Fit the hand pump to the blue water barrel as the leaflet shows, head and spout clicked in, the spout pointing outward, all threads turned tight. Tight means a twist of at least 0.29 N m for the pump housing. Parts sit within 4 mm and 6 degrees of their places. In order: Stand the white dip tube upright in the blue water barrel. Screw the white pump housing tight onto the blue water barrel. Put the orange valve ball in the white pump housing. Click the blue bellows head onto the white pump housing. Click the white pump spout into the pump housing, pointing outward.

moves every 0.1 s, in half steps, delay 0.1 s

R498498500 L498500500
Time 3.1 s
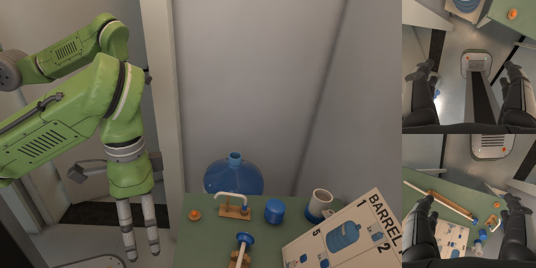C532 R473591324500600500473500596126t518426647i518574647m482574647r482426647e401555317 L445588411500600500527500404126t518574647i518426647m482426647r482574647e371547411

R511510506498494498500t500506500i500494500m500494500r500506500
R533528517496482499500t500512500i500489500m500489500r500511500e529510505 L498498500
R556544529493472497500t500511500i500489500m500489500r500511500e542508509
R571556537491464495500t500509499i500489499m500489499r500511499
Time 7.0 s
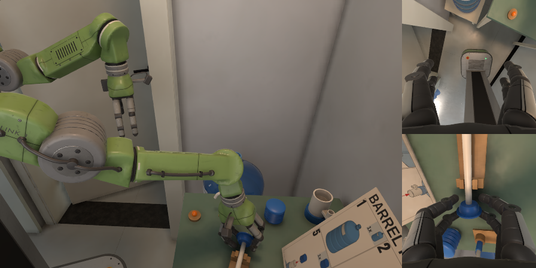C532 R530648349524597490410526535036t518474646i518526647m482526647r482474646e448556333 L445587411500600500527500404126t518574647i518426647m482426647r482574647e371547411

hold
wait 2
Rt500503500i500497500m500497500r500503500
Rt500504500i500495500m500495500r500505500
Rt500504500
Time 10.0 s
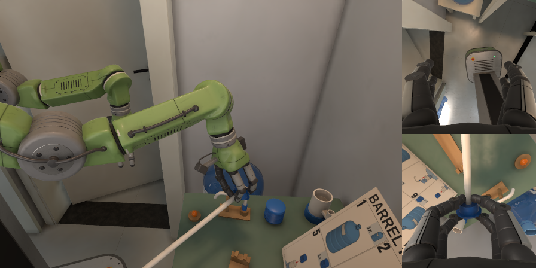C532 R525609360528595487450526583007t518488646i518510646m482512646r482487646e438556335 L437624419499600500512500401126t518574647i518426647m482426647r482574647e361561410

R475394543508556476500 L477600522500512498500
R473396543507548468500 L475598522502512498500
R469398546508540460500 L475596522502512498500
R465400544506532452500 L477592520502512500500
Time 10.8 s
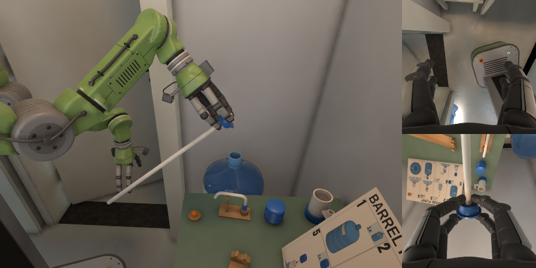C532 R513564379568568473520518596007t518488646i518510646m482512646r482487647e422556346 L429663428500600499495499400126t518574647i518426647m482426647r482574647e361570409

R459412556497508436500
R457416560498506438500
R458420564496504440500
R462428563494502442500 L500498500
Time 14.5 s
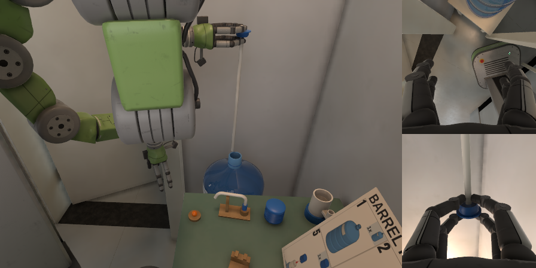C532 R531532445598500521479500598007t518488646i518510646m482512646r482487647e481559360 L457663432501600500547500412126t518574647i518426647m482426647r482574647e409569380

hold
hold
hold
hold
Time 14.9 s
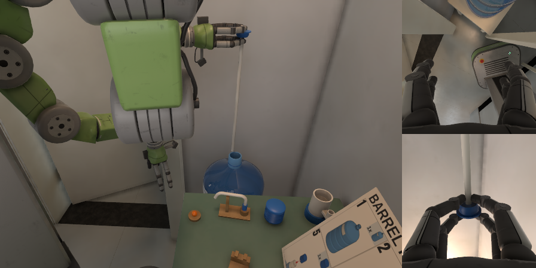C532 R533533445598501520480500598007t518488646i518510646m482512646r482487647e481558360 L458663432500600500547500412126t518574647i518426647m482426647r482574647e409570380

hold
R505508498
R515520499
R517528500
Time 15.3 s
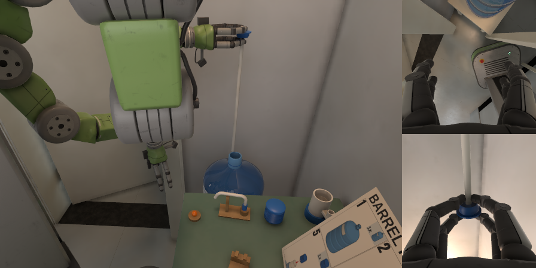C532 R533534445598500521480500598007t518488646i518510646m482512646r482487647e481559360 L458663432500600500547500412126t518574647i518426647m482426647r482574647e409570380

R511532500
R503532497
R500532496
R498540495
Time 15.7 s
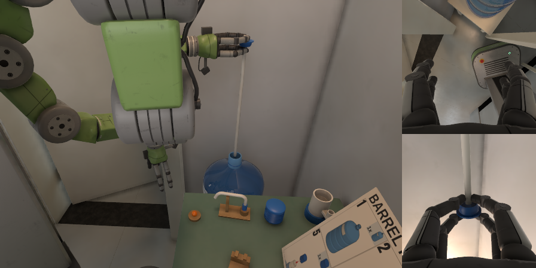C532 R535540446598501520480500598007t518488646i518510646m482512646r482487647e482560359 L458663432500600500547500412126t518574647i518426647m482426647r482574647e410570380

R499552497
R501572498
R501586498
R501578496
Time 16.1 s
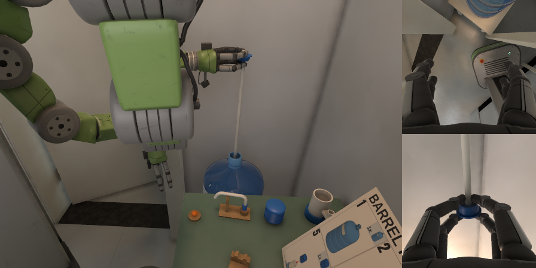C532 R535553446598500520480500598007t518488646i518510646m482512646r482487647e483563357 L458663432500600500547500412126t518574647i518426647m482426647r482574647e409570380

R499556497
R499530497
R499512497
hold
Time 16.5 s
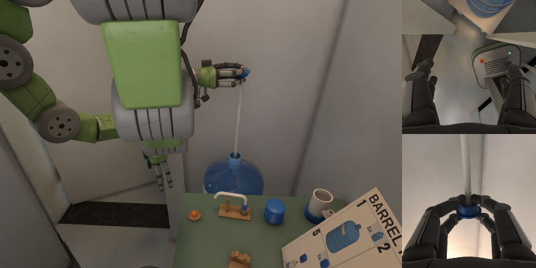C532 R535564446598500520480499598007t518488646i518510646m482512646r482487647e483565356 L458663432500600500547500412126t518574647i518426647m482426647r482574647e409570380

hold
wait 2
R500498496
R500498494
hold
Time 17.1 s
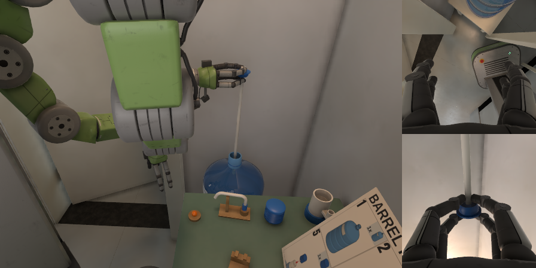C532 R535564445598501521479500598007t518488646i518510646m482512646r482487647e483565356 L458663432500600500547500412126t518574647i518426647m482426647r482574647e410570380

R501498496
hold
hold
Rt500495499i500503499m500481492r500521490
Rt500492501m500489496r500513495
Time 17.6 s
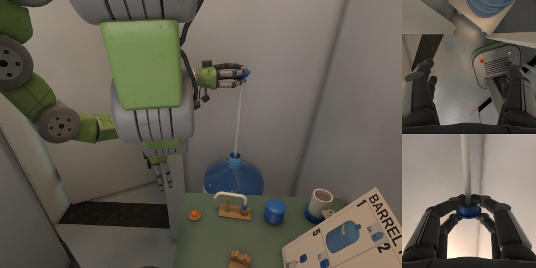C532 R535564445598501521479500598007t518488646i518510646m482512646r482487647e483565356 L458663432500600500547500412126t518574647i518426647m482426647r482574647e409570380

Rt500491501i500505500
Rt500489502i500507502
Rt500490501i500507502m500488495
Rt500490501i500507502
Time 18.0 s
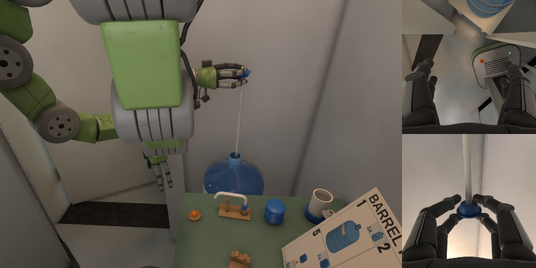C532 R535564445598501521479500598024t518477647i518516646m482513647r482487647e483565356 L458663432500600500547500412126t518574647i518426647m482426647r482574647e410570380

Rt500490500i500506501m500491497r500509497
Rt500491500i500505500
hold
hold
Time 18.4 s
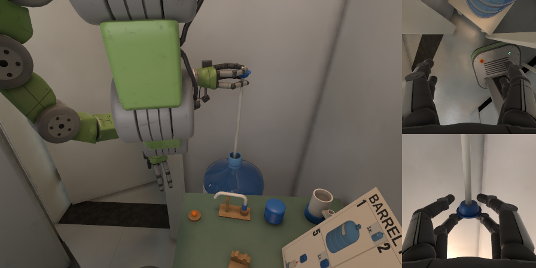C532 R535564445598501521479500598043t518465647i518523647m482513647r482487647e483565356 L458663432500600500547500412126t518574647i518426647m482426647r482574647e410570380

hold
hold
R497528497497500514500
R495558496494500528500
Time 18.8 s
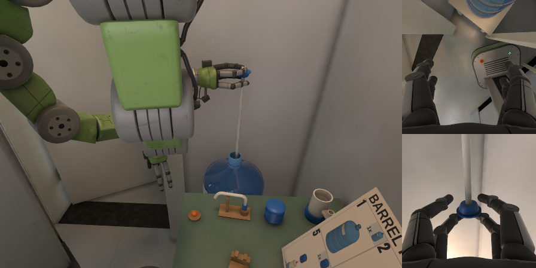C532 R535566445598504520480500598045t518463647i518524647m482513647r482487647e483565356 L458663432500600500547500412126t518574647i518426647m482426647r482574647e409570380

R495580496493500540500
R495592496490500548500
R497598497489500551500
R497598497489500551500
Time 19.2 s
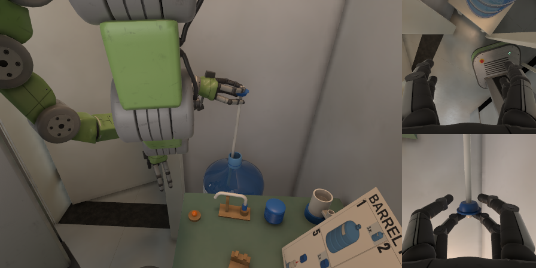C532 R534583445593531519480500598045t518463647i518524647m482513647r482487647e483565356 L458663432500600500547500412126t518574647i518426647m482426647r482574647e410570380

R497598497490500552500
R499598497490500552500
R499596497490498552500
R499594497489498551500
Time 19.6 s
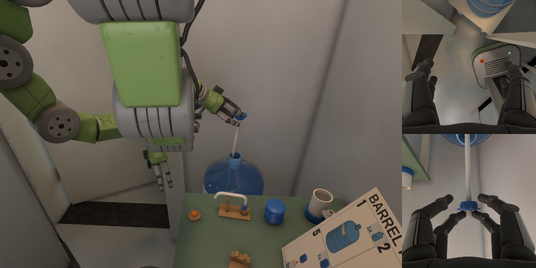C532 R533605445576564515481500598045t518463647i518524647m482513647r482487647e486564358 L458663432500600500547500412126t518574647i518426647m482426647r482574647e410570380

R501596498489498551500
R503592499491500550500
R501578498492500542500
R501556498494500532500
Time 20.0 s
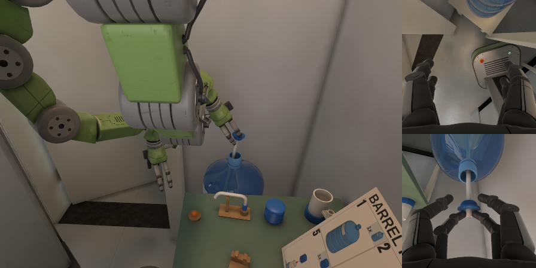C532 R533626445549587510481500598045t518463647i518524647m482513647r482487647e492563362 L458663432500600500547500412126t518574647i518426647m482426647r482574647e409570380

R501530498496500520500
R501512496
hold
hold
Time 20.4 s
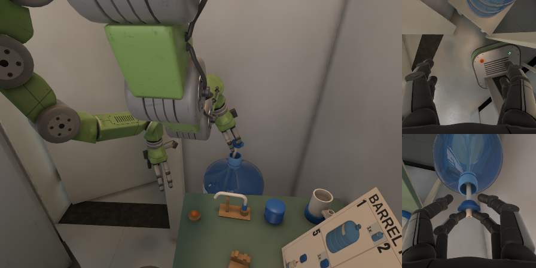C532 R533632445538592507480500598045t518463647i518524647m482513647r482487647e495561365 L458663432500600500547500412126t518574647i518426647m482426647r482574647e409570380

hold
hold
R493520497504500489500
R487540495506500479500
R484550492506498474500
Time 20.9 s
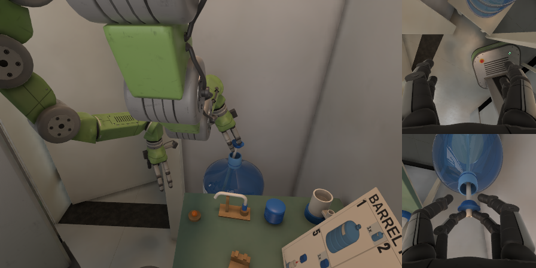C532 R533633445540591509481499598045t518463647i518524647m482513647r482487647e495562365 L458663432500600500547500412126t518574647i518426647m482426647r482574647e409570380

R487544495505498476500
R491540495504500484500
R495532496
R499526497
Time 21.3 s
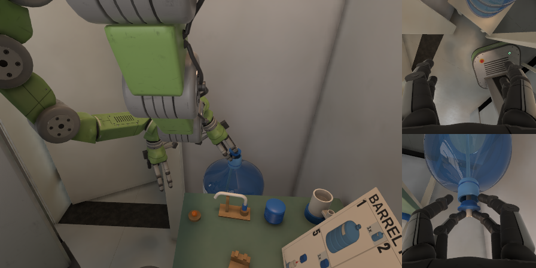C532 R530643444554583511480500598045t518463647i518524647m482513647r482487647e491563365 L458663432500600500547500412126t518574647i518426647m482426647r482574647e409570380

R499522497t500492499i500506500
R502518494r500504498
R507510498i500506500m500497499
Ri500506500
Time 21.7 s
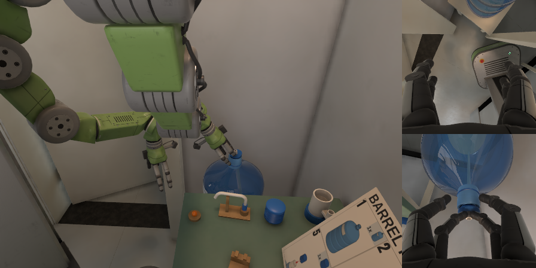C532 R529647444555583512480499598055t518457647i518528647m482509645r482490645e490562367 L458663432500600500547500412126t518574647i518426647m482426647r482574647e410570380

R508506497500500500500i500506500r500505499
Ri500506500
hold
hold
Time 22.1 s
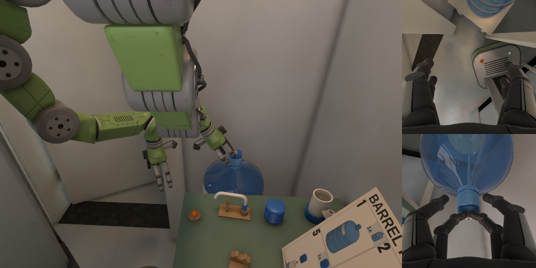C532 R529647444556582512480499598064t518455646i518535647m482509645r482490645e490562367 L458663432500600500547500412126t518574647i518426647m482426647r482574647e410570380

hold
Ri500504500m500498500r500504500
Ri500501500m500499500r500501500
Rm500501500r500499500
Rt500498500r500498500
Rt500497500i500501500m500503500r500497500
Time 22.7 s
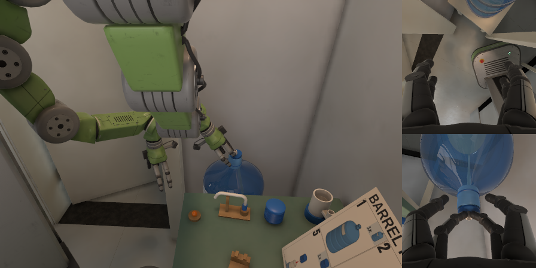C532 R529647444556582512480499598067t518455646i518538647m482509644r482490645e490562367 L458663432500600500547500412126t518574647i518426647m482426647r482574647e410570380

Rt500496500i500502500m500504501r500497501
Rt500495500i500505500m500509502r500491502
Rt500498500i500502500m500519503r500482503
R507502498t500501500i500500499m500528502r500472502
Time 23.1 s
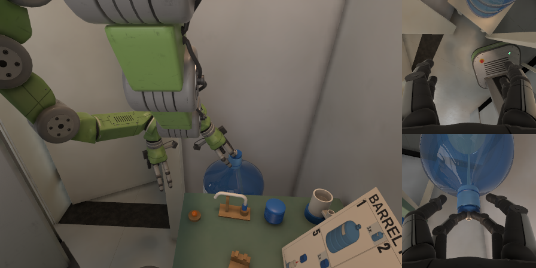C532 R530648444556582512480499598075t518450646i518541647m482512644r482486644e490562368 L458663432500600500547500412126t518574647i518426647m482426647r482574647e410570380

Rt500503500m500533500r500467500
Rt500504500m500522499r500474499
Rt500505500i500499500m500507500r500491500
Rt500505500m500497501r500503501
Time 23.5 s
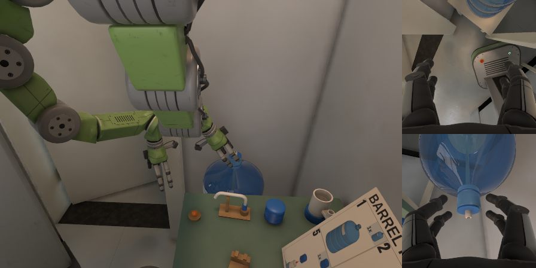C532 R530648444555583512480499598070t518454646i518539646m482544646r482453645e491561368 L458663432500600500547500412126t518574647i518426647m482426647r482574647e410570380

Rt500505500r500508501
Rt500505500
hold
hold
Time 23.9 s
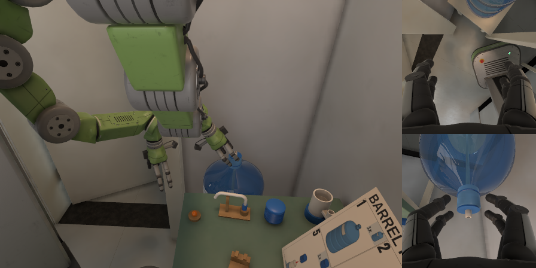C532 R530648444555583512480499598064t518459646i518539647m482540647r482460646e491561368 L458663432500600500547500412126t518574647i518426647m482426647r482574647e409570380

hold
hold
hold
R501494496
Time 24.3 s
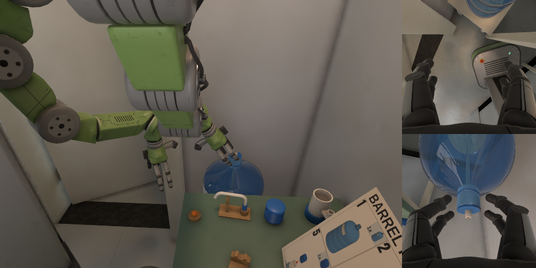C532 R530648444555583512480499598063t518461646i518539647m482539647r482461646e491561368 L458663432500600500547500412126t518574647i518426647m482426647r482574647e409570380

R506470490499496504500
R515446478498490512500
R536440447493480523500
R555444420490470532500
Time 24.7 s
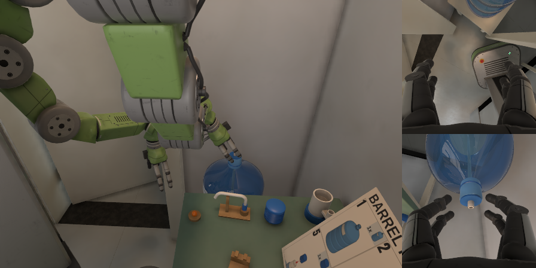C532 R533639440547587513473500596062t518461646i518539647m482539647r482461646e493567357 L458663432500600500547499412126t518574647i518426647m482426647r482574647e409570380

R570456409489464528500
R576466409492464520500
R580474411492468514500
R579476413492470510500
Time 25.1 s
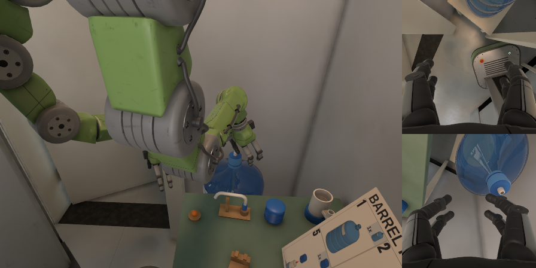C532 R546633423529594517452499588062t518461646i518539647m482539647r482461646e497570343 L458663432500600500547500412126t518574647i518426647m482426647r482574647e409570380

R578476415492468510500
R579476413490468509500
R581476414490468509500
R579478413488468508500
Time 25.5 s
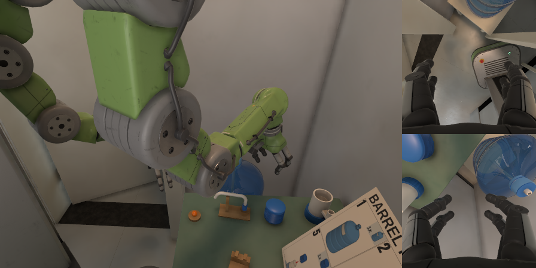C532 R562628405518597517434499575062t518461646i518539647m482539647r482461646e501570336 L458663432500600500547500412126t518574647i518426647m482426647r482574647e410570380

R580480415486468509500
R580484415483466511500
R580484417480466512500
R576486420481468510500
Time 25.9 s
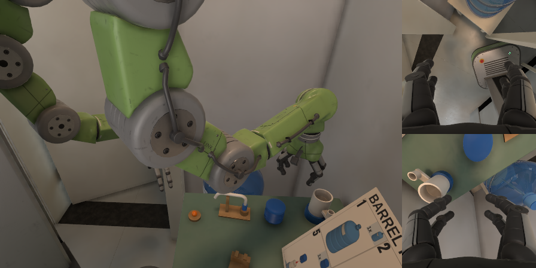C532 R578624387506599511418499557062t518461646i518539647m482539647r482461646e510567336 L458663432500600500547500412126t518574647i518426647m482426647r482574647e409570380

R563488432482472508500
R546492449485478505500
R526494472490488503500
R509496488
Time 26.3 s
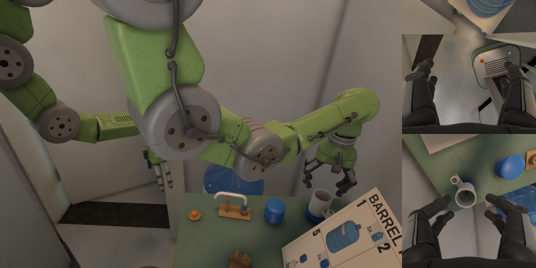C532 R591622374499600501409499541062t518461646i518539647m482539647r482461646e523560337 L458663432500600500547500412126t518574647i518426647m482426647r482574647e409570380

hold
hold
hold
hold
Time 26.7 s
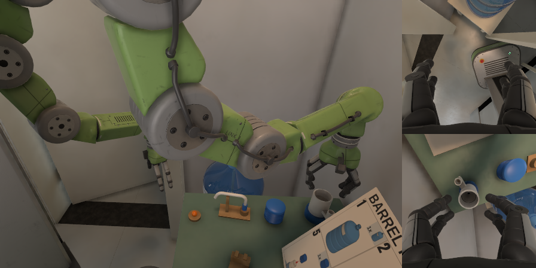C532 R591622374499600500409499541062t518461646i518539647m482539647r482461646e523560338 L458663432500600500547500412126t518574647i518426647m482426647r482574647e409570380

hold
hold
R497498501
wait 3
R497518501i500499500m500499500r500501500
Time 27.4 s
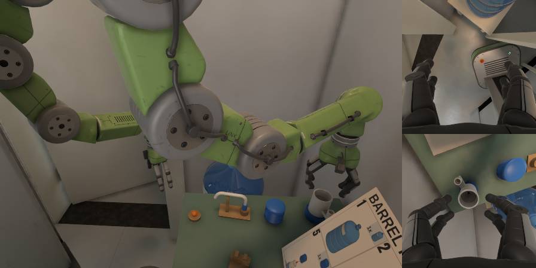C532 R591622374499600500409499541062t518461646i518539647m482539647r482461646e523560338 L458663432500600500547500412126t518574647i518426647m482426647r482574647e409570380

R499536504t500505499i500493499m500493499r500507499
R499544502501498498500t500502500i500498500m500498500r500502500
R501538503t500502500i500497500m500497500r500503500
R498534499t500506500i500492499m500492499r500508499
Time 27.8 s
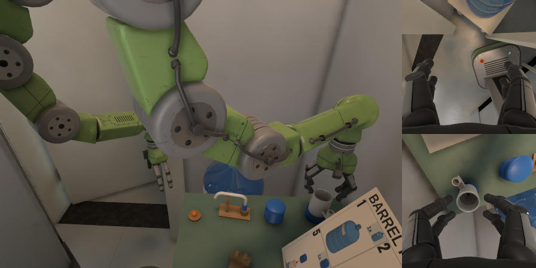C532 R591629375500600500408500540056t518463646i518535646m482536646r482464646e524561338 L458663432500600500547500412126t518574647i518426647m482426647r482574647e409570380

R498526499t500501500i500497500m500497500r500503500
R498516499i500502500m500501500r500499500
R498506499r500496501
hold
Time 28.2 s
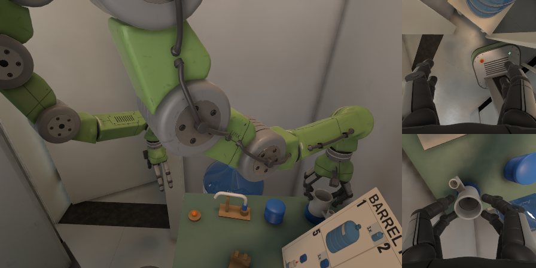C532 R591634375500600500408500540051t518465646i518532646m482532646r482468646e524562338 L458663432500600500547500412126t518574647i518426647m482426647r482574647e409570380

hold
hold
Rt500505500i500495500m500495500r500505500
hold
Rr500505500
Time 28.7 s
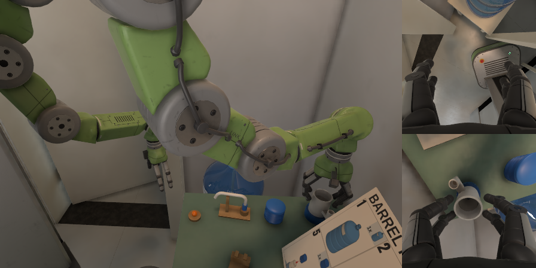C532 R591635375500600500408500540051t518467646i518534646m482533646r482467647e524562338 L458663432500600500547500412126t518574647i518426647m482426647r482574647e409570380

Rt500504500i500495500m500495500r500505500
Rt500504500i500496500m500495500r500505500
Rt500504500i500496500r500505500
Rt500499500i500501500m500495500r500501500
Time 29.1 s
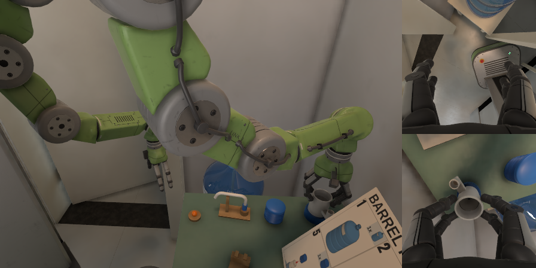C532 R591635375500600500408500540042t518472646i518529646m482528647r482472647e524562338 L458663432500600500547500412126t518574647i518426647m482426647r482574647e409570380

Rt500508498i500487497m500488497r500513496
Rt500518494i500474491m500474491r500526490
Rt500526491i500464485m500465485r500537484
R494490504500494500500t500524491r500535485
R487474512500482500500i500467486
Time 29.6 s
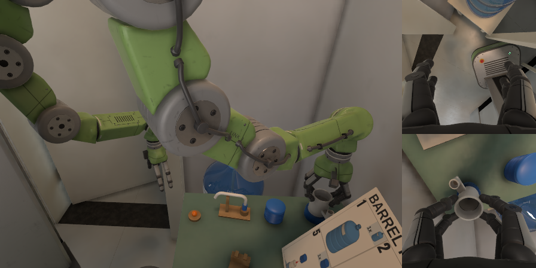C532 R591635375500600500408500540036t519474646i518526646m482525646r482475646e524562338 L458663432500600500547500412126t518574647i518426647m482426647r482574647e409570380

R476468523500464500500
R467474536500446500500
R457484543498434499500
R456486547500430500500
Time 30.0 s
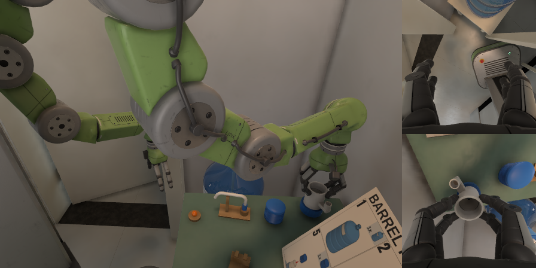C532 R587630379500600500401500517035t519475646i518526646m482525646r482475646e521562339 L458663432500600500547500412126t518574647i518426647m482426647r482574647e409570380

R456488547500430500500
R457486545500430500500
R455488545500430500500
R457488545502430501500
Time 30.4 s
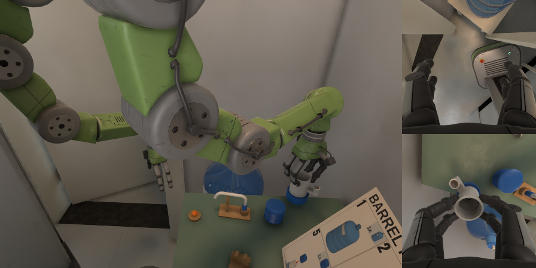C532 R578628389500600500406500467035t519475646i518526646m482525646r482475646e517561342 L458663432500600500547500412126t518574647i518426647m482426647r482574647e409570380

R457488545502430501500
R457488545500430500500
R454488546500428500500
R456488547500430500500e490482520 Le502502501
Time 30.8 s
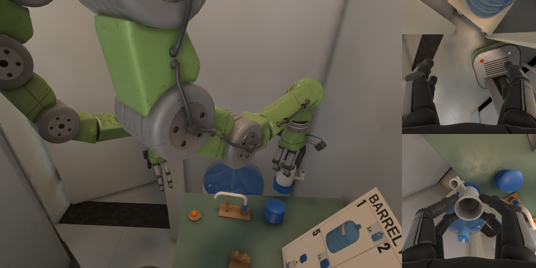C532 R569625399500600500434500425035t519475646i518526646m482525646r482475646e514560345 L458663432500600500547500412126t518574647i518426647m482426647r482574647e409570380

R457488545499430502500
R457486545500430500500
R457486545502430501500
R457488545502430501500
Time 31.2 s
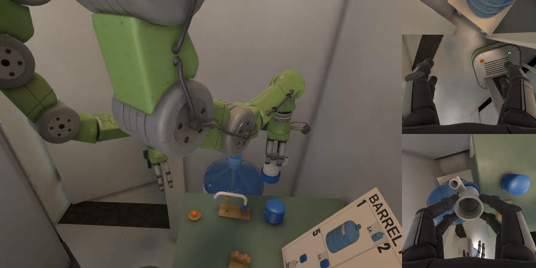C532 R560623409500600499480499402035t519475646i518526646m482525646r482475646e512557350 L458663432500600500547500412126t518574647i518426647m482426647r482574647e409570380

R457488545502430501500
R457488545500430500500
R457486545500430500500
R457486545500428500500
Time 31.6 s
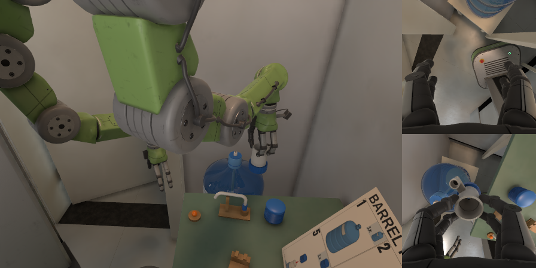C532 R551621419500600500530500405035t519475646i518526646m482525646r482475646e510555354 L458663432500600500547500412126t518574647i518426647m482426647r482574647e409570380

R457488543500430500500
R457488545502430501500
R457488545502430501500i501467486m501467485r501533486
R457486543500430500500
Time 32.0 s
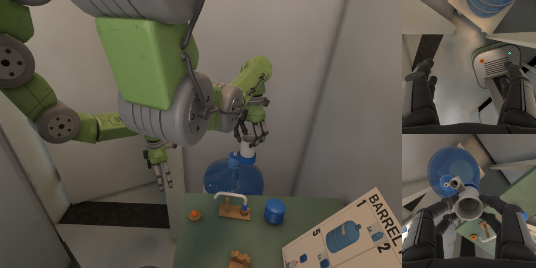C532 R542619431500600500578500437035t519475646i518526646m482525646r482475646e508550362 L458663432500600500547500412126t518574647i518426647m482426647r482574647e409570380

R461488539500438500500
R469490529500452500500
R480494518501470503500i501467486m501467485r501533486
R490494509502484501500i501467486m501467485r501533486
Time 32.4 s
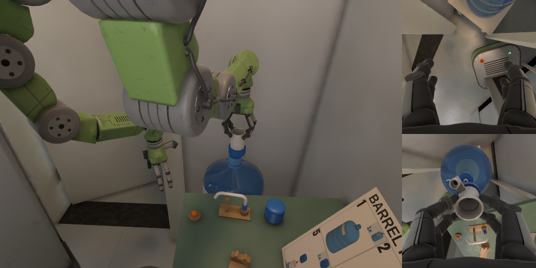C532 R535617438501600499595499470035t519475646i518526646m482525646r482475646e506547367 L458663432500600500547500412126t518574647i518426647m482426647r482574647e409570380

Ri501467486m501467485r501533486
Ri501467486m501467485r501533486
Ri501467486m501467485r501533486
Ri501467486m501467485r501533486
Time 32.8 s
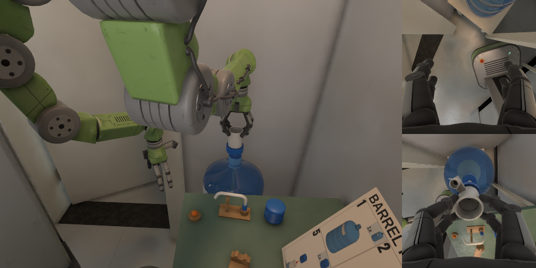C532 R534616439500600500597500477035t519475646i518526646m482524646r482475646e506547367 L458663432500600500547500412126t518574647i518426647m482426647r482574647e409570380

Ri501467485m501467485r501533486
Ri501467485m501467485r501533486
Rt499522491i502467485m502467485r502533486
R501498496i502467486m502467485r502533486
Ri502467486m502467485r502533486
Ri502467486m502467485r502533486
Ri502467486m502467485r502533486
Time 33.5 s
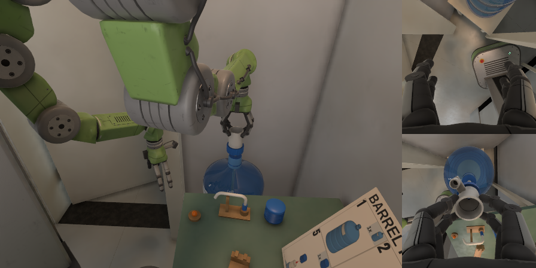C532 R534616439500600500597500477035t519475645i518526646m482524646r482475646e506547367 L458663432500600500547500412126t518574647i518426647m482426647r482574647e409570380

Ri502467486m502467485r502533486
R500500500i502467486m502467485r502533486
R503510510i502467486m502467485r502533486
R505522521i502467486m502467485r502533486
R503530525500498500500i502467486m502467485r502533486
R503530520i502467486m502467485r502533486
